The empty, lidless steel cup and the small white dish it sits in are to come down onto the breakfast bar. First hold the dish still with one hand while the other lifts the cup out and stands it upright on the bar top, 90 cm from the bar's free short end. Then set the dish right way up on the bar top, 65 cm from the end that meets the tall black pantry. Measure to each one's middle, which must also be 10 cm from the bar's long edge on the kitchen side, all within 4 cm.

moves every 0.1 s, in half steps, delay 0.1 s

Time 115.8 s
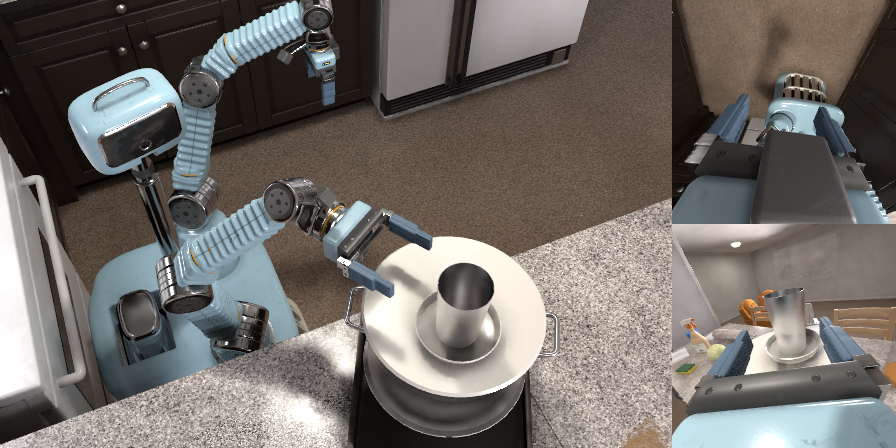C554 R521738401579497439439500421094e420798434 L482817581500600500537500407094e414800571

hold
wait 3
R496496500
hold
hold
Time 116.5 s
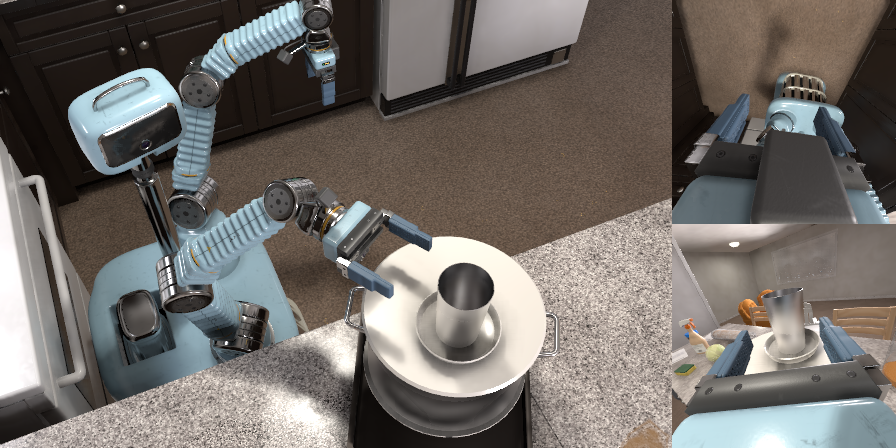C554 R521738400579497439439500421094e420798434 L482817581500600500537500407094e414800571

R500498500
R507502493
R520508482
R538518468
R549526455
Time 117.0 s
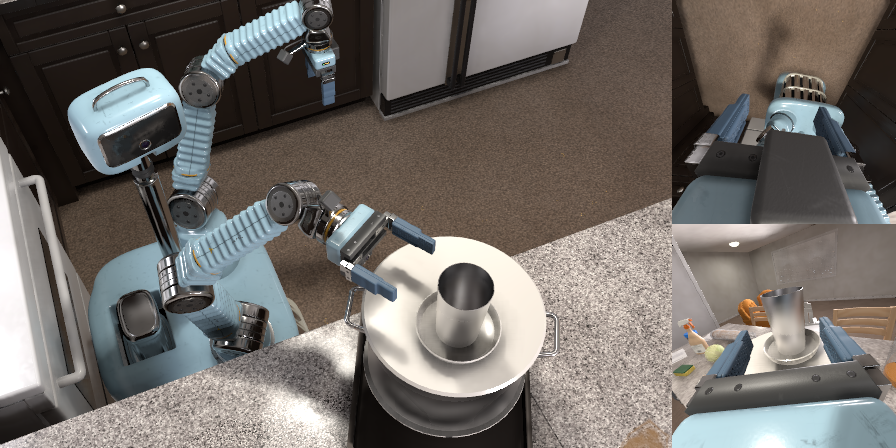C554 R524740398579497439439500421094e422798433 L482817582500600500537500407094e414800571

R554528452
R552524454
R545516461498502500500
R536508470
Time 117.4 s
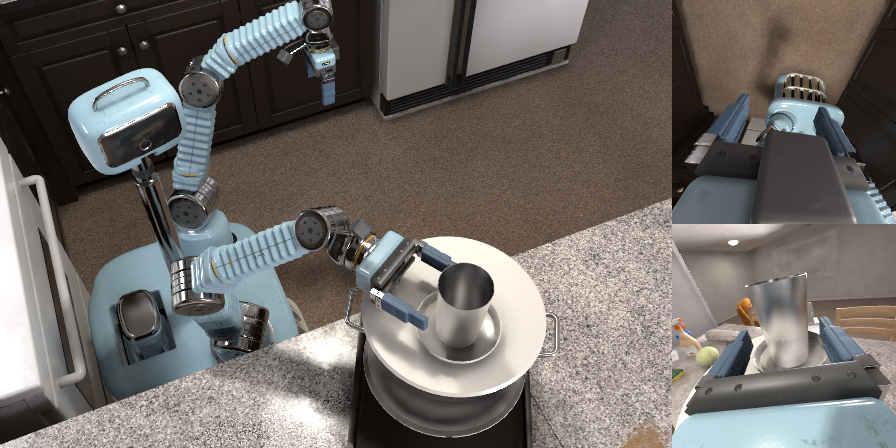C554 R536746388579497439439500421094e429798431 L482817581500600500537500407094e414800571

R525504479
R514500487
R505498495
hold
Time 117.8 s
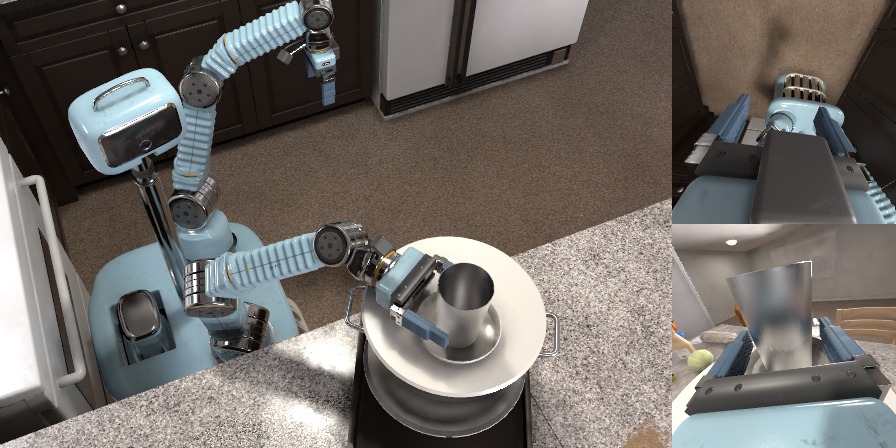C554 R541747384579496439439500421094e432798430 L482817581500600500537500407094e414800571

hold
R496496502500500500474
hold
hold
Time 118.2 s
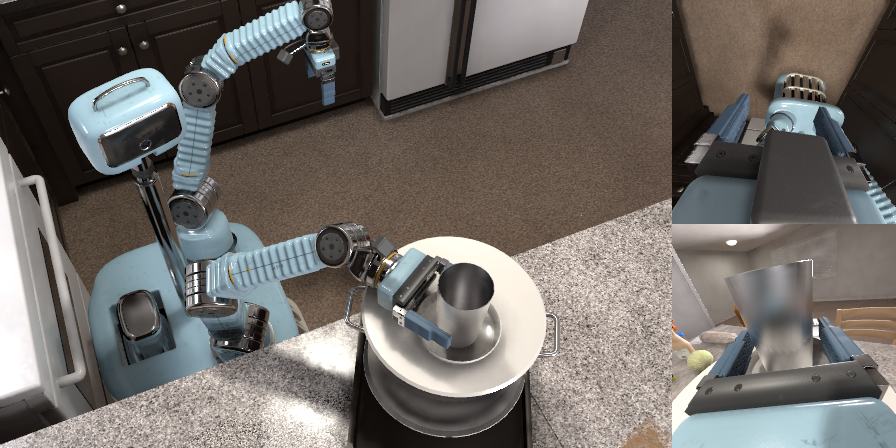C554 R542747384579497439439499421077e432798430 L482817581500600500537500407094e414800571

R498496500
R496496502
R489496507
R480496514
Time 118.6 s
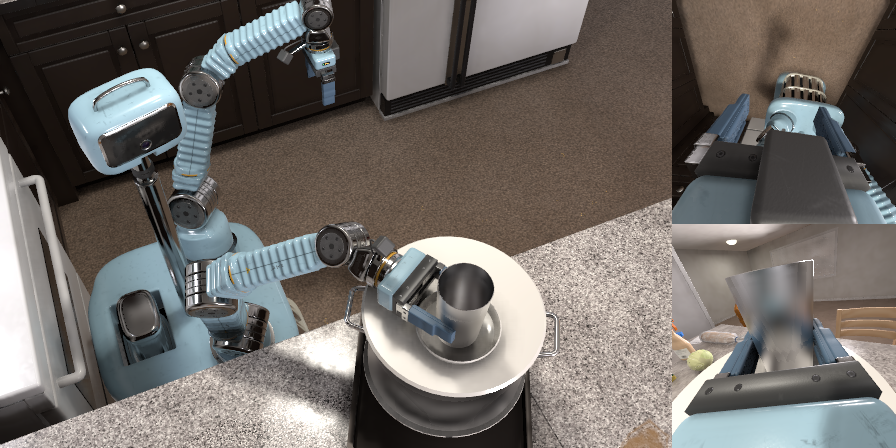C554 R541747385579497439439499421071e432798430 L482817581500600500537500407094e414800571

R469496525
R460496536
R455496541
R455496541
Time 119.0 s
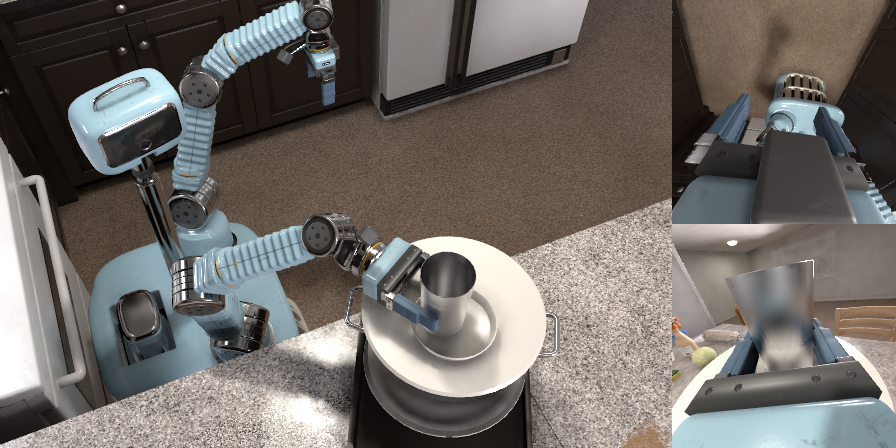C554 R534747391579496439439499421071e424798433 L481817581500600500537500407094e414800571

R455496539
R453496539
R453498539
R455498539
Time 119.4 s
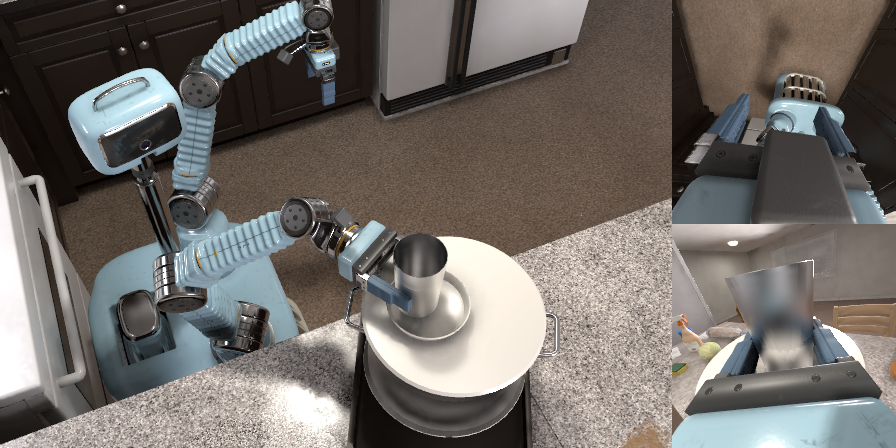C554 R524747400579496439439500421071e415799435 L482817581500600500537500407094e414800571

R455498539
R455496539
R455496539
R460498536
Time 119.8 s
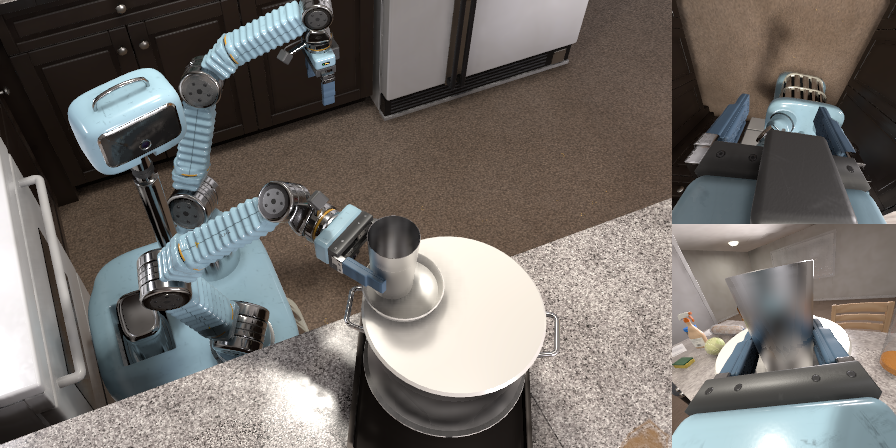C554 R515747408579496439439499421071e408800438 L482817581500600500537500407094e414800571

R469498525
R482496514
R496496500
R506496487
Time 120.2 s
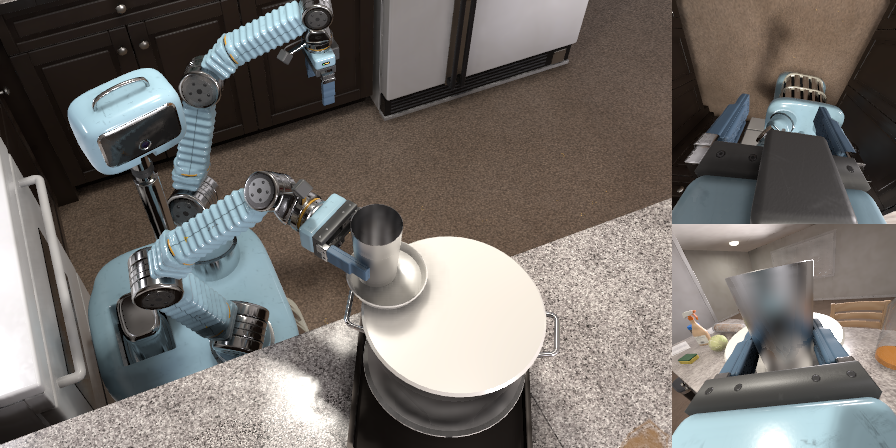C554 R511747412579497439439500421071e405801439 L482817582500600500537500407094e414800571

R515498476
R520498470
R515496474
R510496481
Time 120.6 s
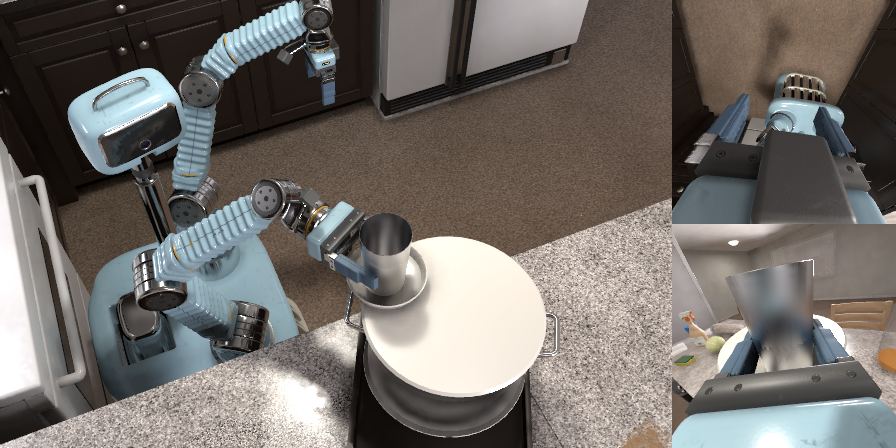C554 R515747406579497439439499421071e408801437 L482817581500600500537500407094e414800571

hold
hold
hold
hold
R498496500500500500523
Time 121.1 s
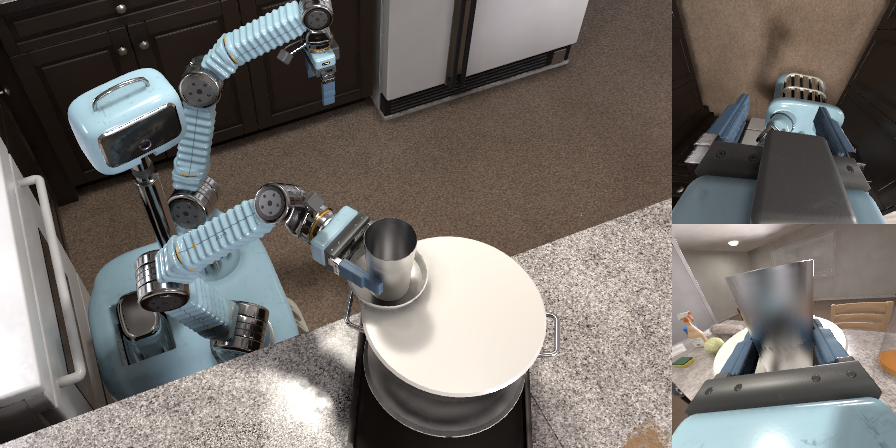C554 R516747405579497439439500421071e408800437 L482817582500600500537500407094e414800571

hold
hold
R496498498
R494498499
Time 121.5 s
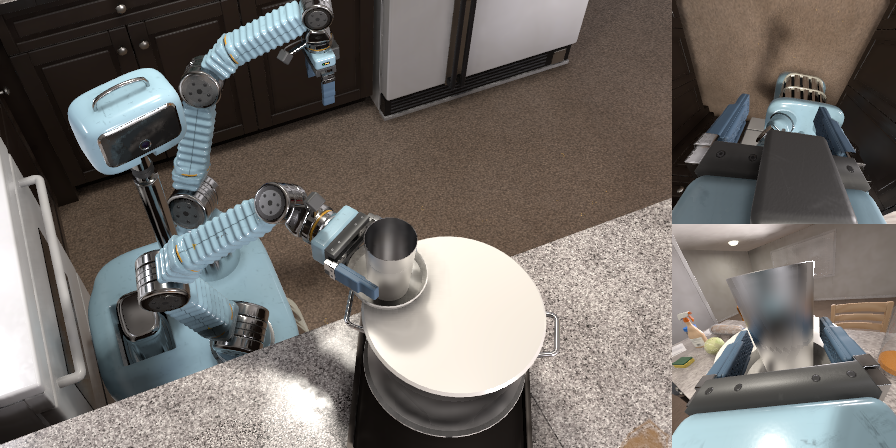C554 R516747405579497439439499421094e408800437 L482817582500600500537500407094e414800571

R485496508
R474496519
R452496535
R434494551
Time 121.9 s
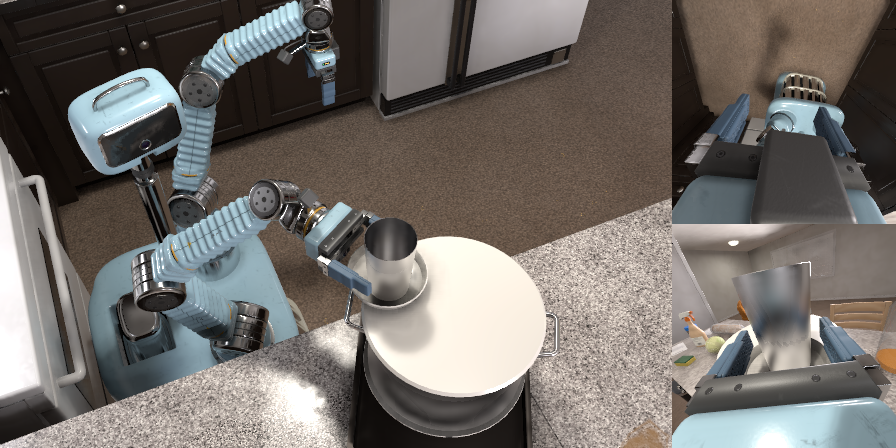C554 R511747409579497439439499421094e404801438 L482817581500600500537500407094e414800571

R423492557502500498500
R427496554504498496500
R443500542515498492500
R461504526528498485500
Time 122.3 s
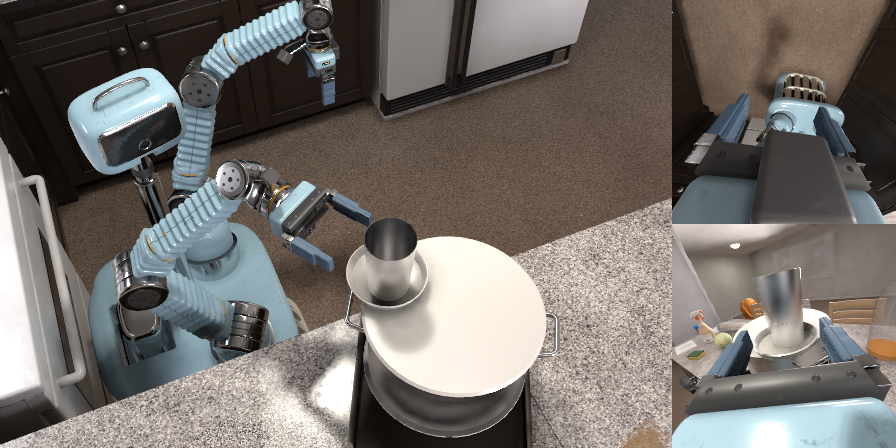C554 R496747420579497439439505421094e395805441 L481817582500600500537500407094e414800571

R481510512539496476500
R494514501548494469500
R498514496552494468500
R501514494552494468500
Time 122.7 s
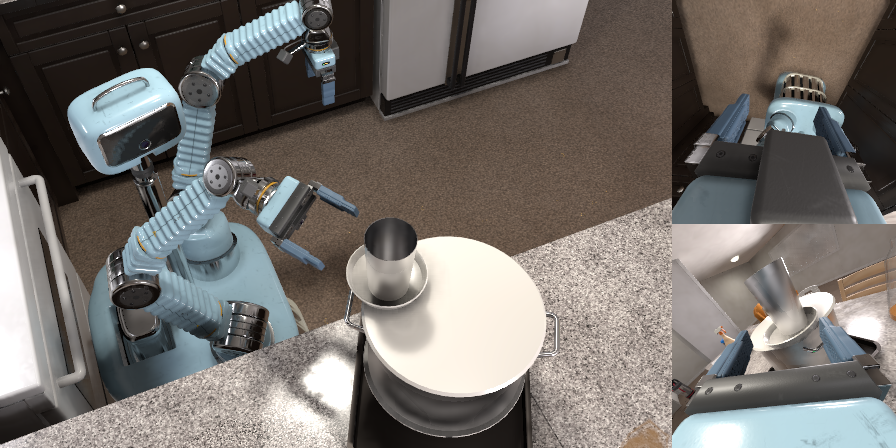C554 R494750422581500441447543427094e392807443 L481817582500600500537500407094e414800571

R498514496552494466500
R498516496552494466460
R500514496550494468460
R500514496552494468460
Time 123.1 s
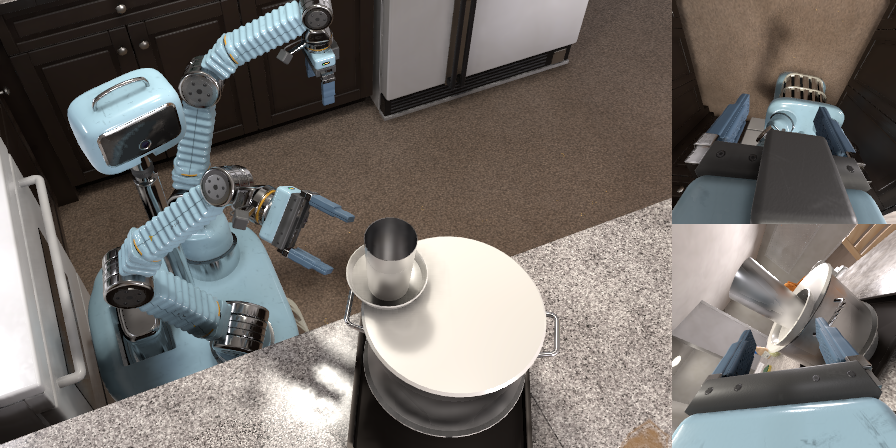C554 R494753421584501445465578448070e388808444 L481817582500600500537500407094e414800571

R500514496552494468472
R498512496550494468500
R499512494550494470500
R498512496546494471500
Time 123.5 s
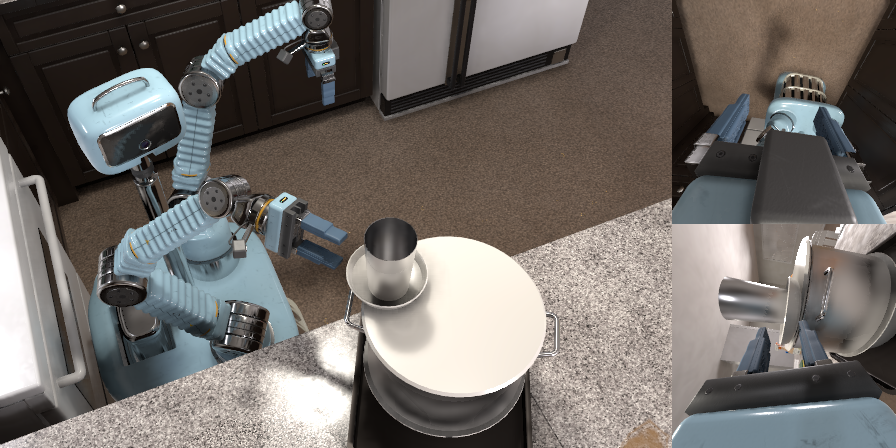C554 R495757420586501449488598481042e385810446 L481817582500600500537500407094e414800571

R498508498535496478500
R498504498524498487500
R498500498511498493500
hold
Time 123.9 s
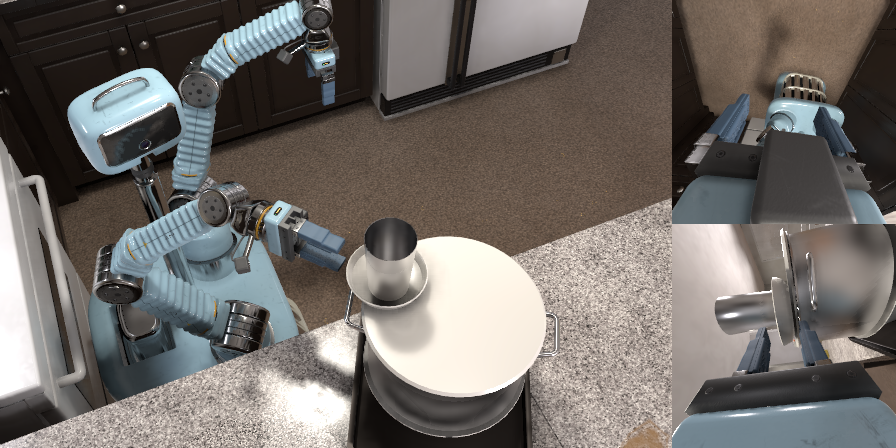C554 R495758420587500451500600500042e383811448 L481817582500600500537500407094e414800571

R498498500500500500500
hold
R500498498
R507500495
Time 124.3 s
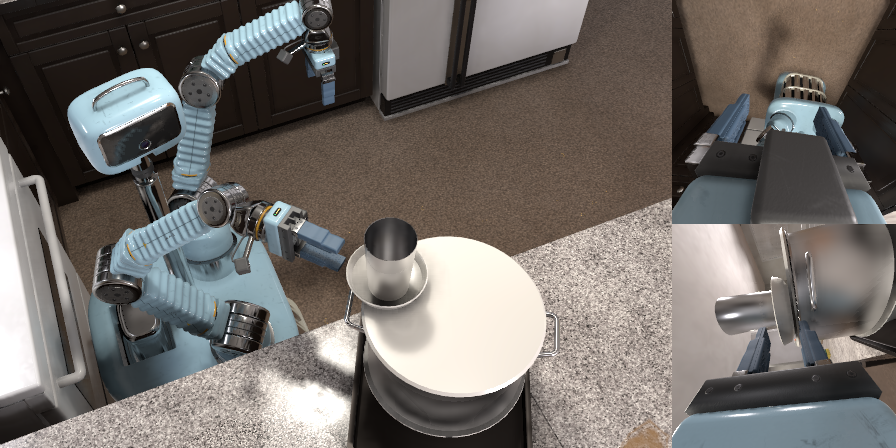C554 R495758420587500451500600500042e383811448 L481817582500600500537500407094e414800571

R515502490
R526502485
R532500482
R535500480
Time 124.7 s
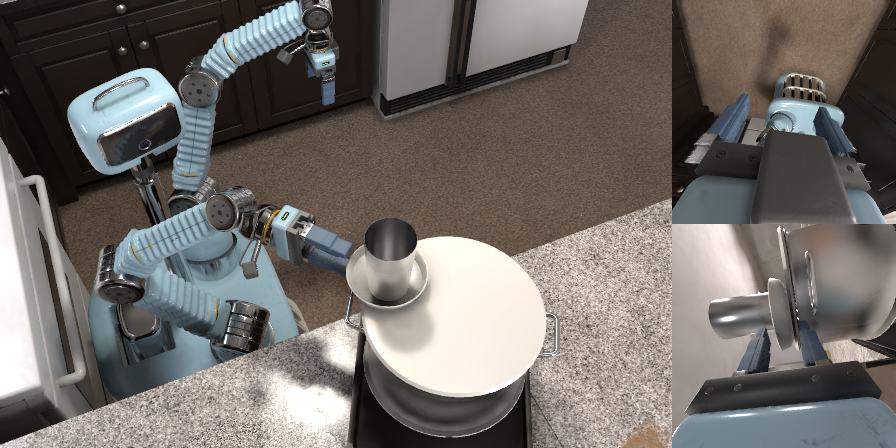C554 R500759417587500451500600500042e386809447 L481817582500600500537500407094e414800571

R530498481500500500500
R522498486
R513496491
R507496495
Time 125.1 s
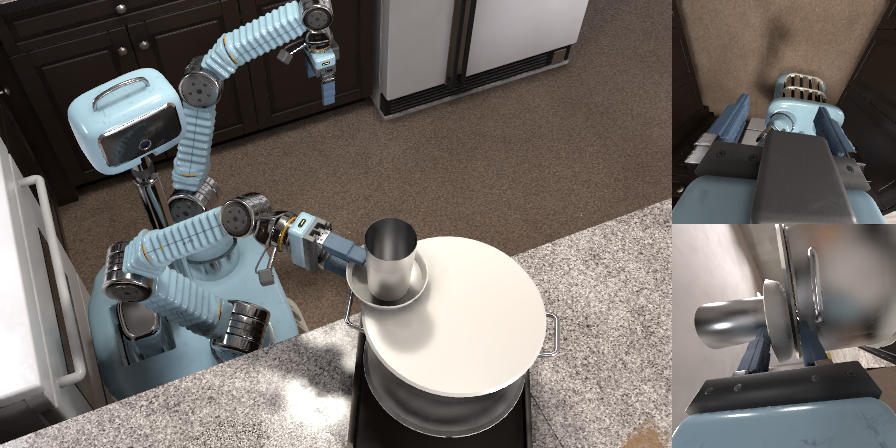C554 R505759414587500451500600500042e390807446 L481817582500600500537500407094e414800571

hold
hold
R496498500500500500497
R496498500500500500496
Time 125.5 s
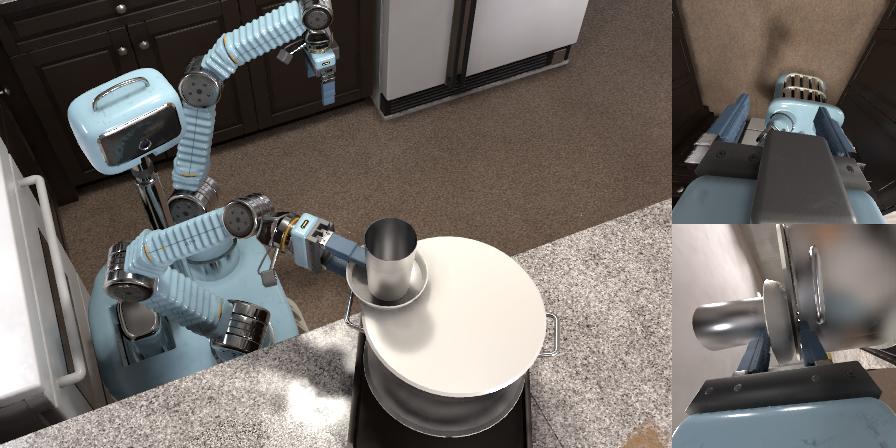C554 R506759414587500451500600500039e390807446 L481817582500600500537500407094e414800571

R498498500500500500497
hold
R498498500500500500497
hold
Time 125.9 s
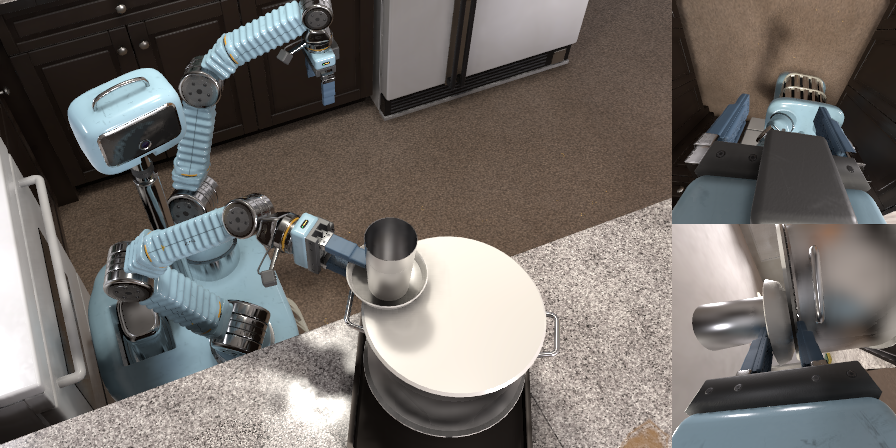C554 R506759414587500451500600500033e390807446 L481817582500600500537500407094e414800571

R498498498500500500497
hold
R498498498500500500497
hold
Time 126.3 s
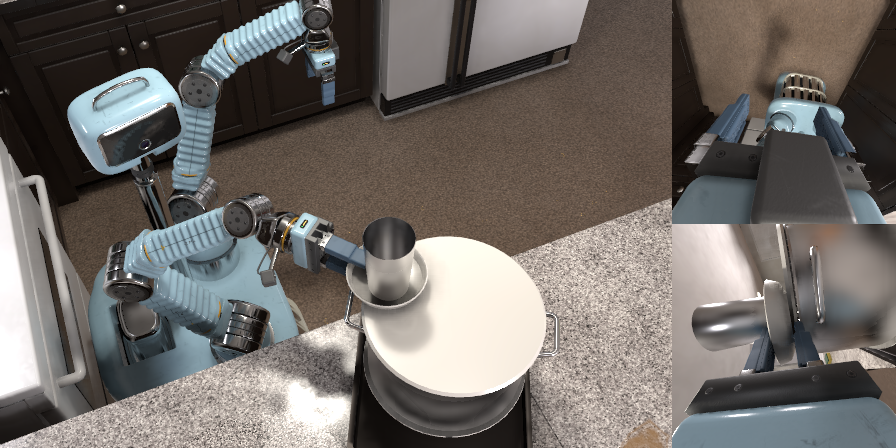C554 R506759414587500451500600500028e390807446 L481817582500600500537500407094e414800571

R498498500500500500497
hold
hold
R498498498500500500497
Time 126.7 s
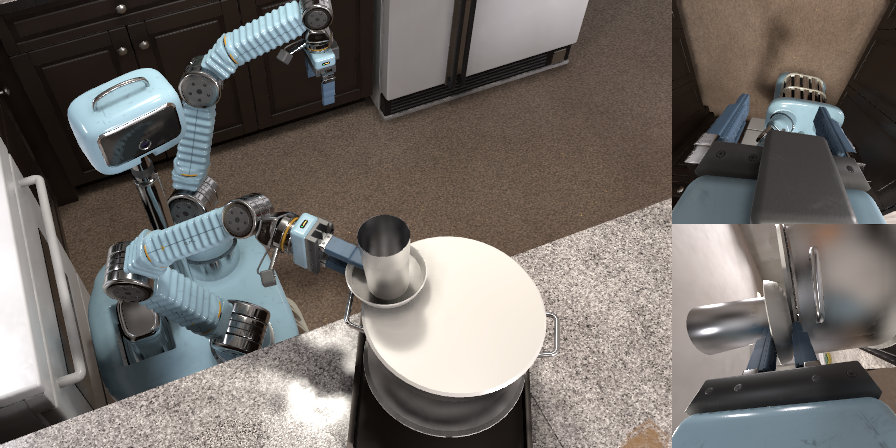C554 R506759414587500451500600500026e390807446 L481817582500600500537500407094e414800571

hold
hold
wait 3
R498496498
hold
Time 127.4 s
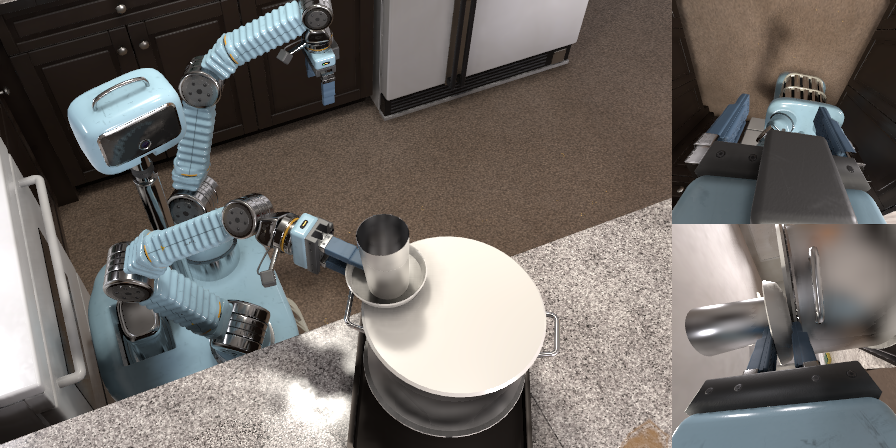C554 R506759414587501451499600500025e390807446 L481817582500600500537500407094e414800571

hold
hold
R498494500 L498490484493498495460
R494490501 L498482466485498490460
R485482506500500498500 L499472437472496483460
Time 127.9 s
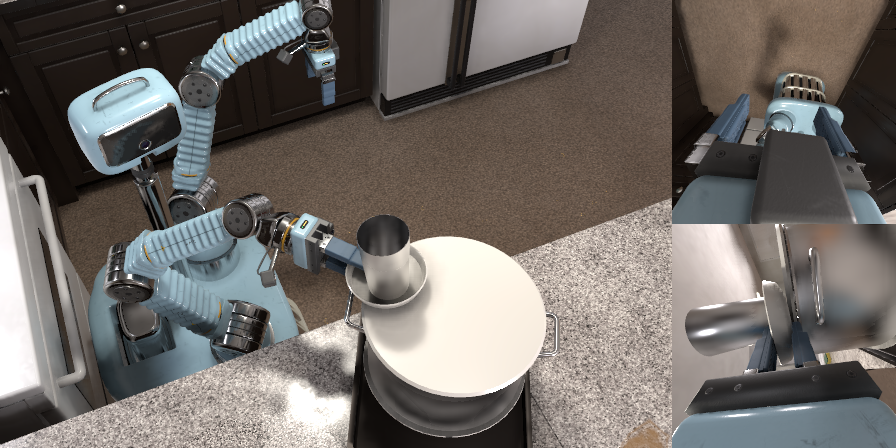C554 R506759414587501451499600500025e391807446 L482816579502600496538496407086e413799571

R477478511 L504462414460494477465
R463480520 L509452402453492474500
R458484531498498498500 L518446399449492472500
R464488546498492498500 L525440402449492472500
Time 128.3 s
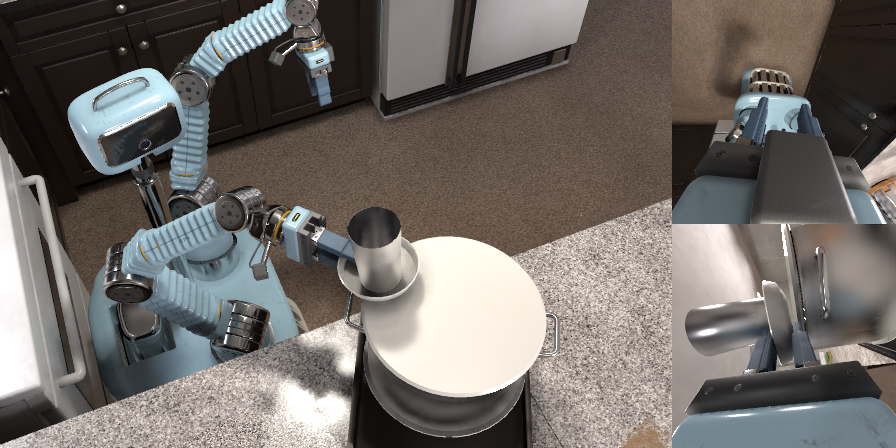C554 R500756417587501451500600500025e388808446 L483808561519593469538464415044e406799572

R479496560500486500500 L533438405447492472500
R501504577500480500500 L543436410447492470500
R520508587500474498500 L550432415447492470500
R532510592500470498500 L559428422449492470500
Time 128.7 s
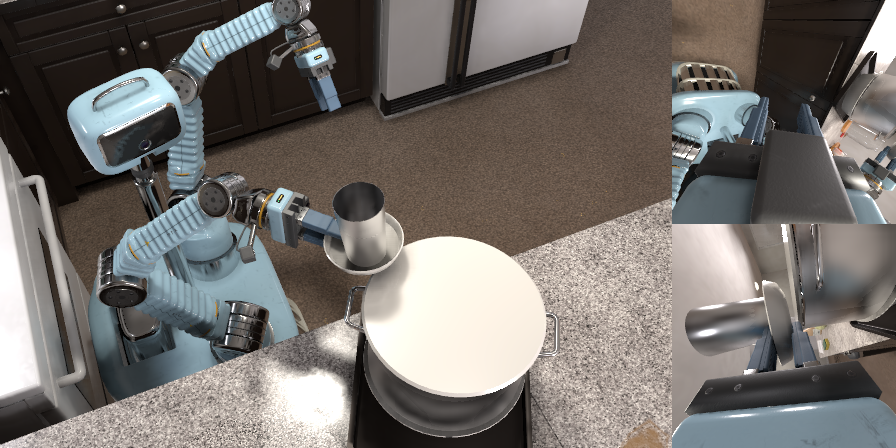C554 R498756431592500462500600500025e386810445 L491796542539570440531429437044e402798573

R539510597500466500500 L567424423449492470500
R541512597498466500500e518490482 L575422430449492470500
R543512598498464498500 L580422437449492470500
R545510598500464498500 L583424445451492472500
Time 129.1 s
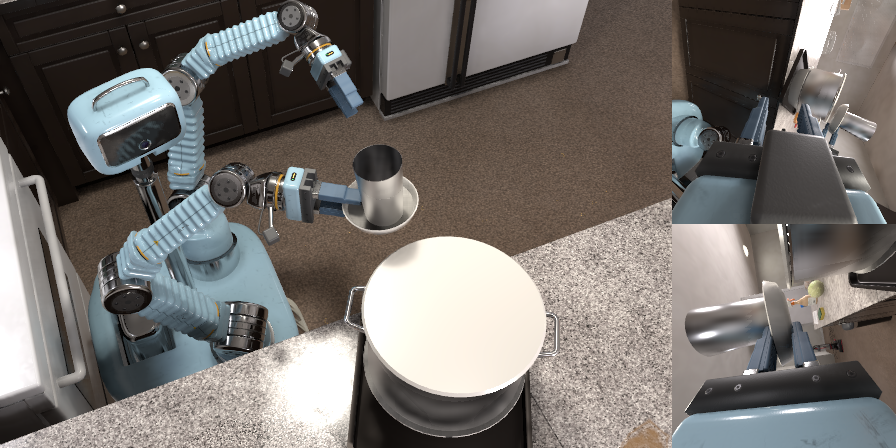C554 R506759452599500485500600500025e389808440 L506780527553535423516406469044e406798572

R547512598500462498500 L582428451455492475500
R548512592500462498500 L562446467466494480500
R548510590500462498500 L541464481477496487500
R548510586500462500500 L519480492489498493500
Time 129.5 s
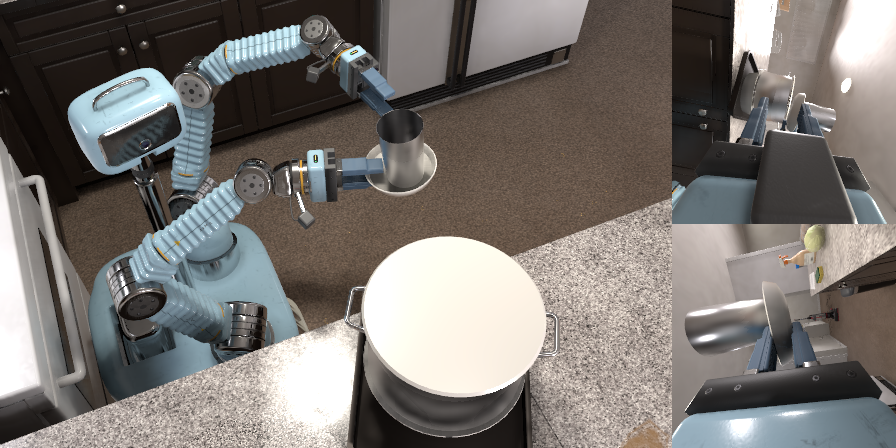C554 R516763473599500512500600500025e399804434 L521768518560504420502400497044e414799570

R549510584500462500500
R544508574500464498500
R537506559500470498500
R527502541500478498500
